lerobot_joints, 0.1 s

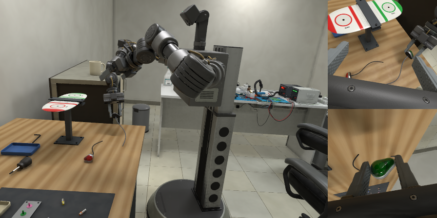R joints 100 18 -119 101 -28 15 -94, 489 5 112, -12 57 -81, -99 -6 11, 42. L joints 95 63 -60 136 -66 -2 -60, 495 222 358, 57 -57 -59, -73 -69 -5, 110. Torso joints 665. Base. Camera 466 1199 525, -19 -94 -30, -98 18 7
{"right_j1.pos": 100.0, "right_j2.pos": 18.4, "right_j3.pos": -119.3, "right_j4.pos": 101.5, "right_j5.pos": -28.3, "right_j6.pos": 15.3, "right_j7.pos": -93.5, "right_grip.pos": 38, "left_j1.pos": 94.8, "left_j2.pos": 63.1, "left_j3.pos": -60.3, "left_j4.pos": 135.8, "left_j5.pos": -65.8, "left_j6.pos": -2.2, "left_j7.pos": -59.9, "left_grip.pos": 100, "t1.pos": 665.1, "forward.pos": 0.0, "left.pos": 0.0, "turn_left.pos": 0.0}

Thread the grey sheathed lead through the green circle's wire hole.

{"right_j1.pos": 104.4, "right_j2.pos": 20.3, "right_j3.pos": -116.0, "right_j4.pos": 104.9, "right_j5.pos": -30.3, "right_j6.pos": 16.7, "right_j7.pos": -79.4, "right_grip.pos": 29, "left_j1.pos": 94.8, "left_j2.pos": 63.1, "left_j3.pos": -60.3, "left_j4.pos": 135.8, "left_j5.pos": -65.8, "left_j6.pos": -2.1, "left_j7.pos": -59.9, "left_grip.pos": 100, "t1.pos": 664.7, "forward.pos": 0.0, "left.pos": 0.0, "turn_left.pos": 0.0}
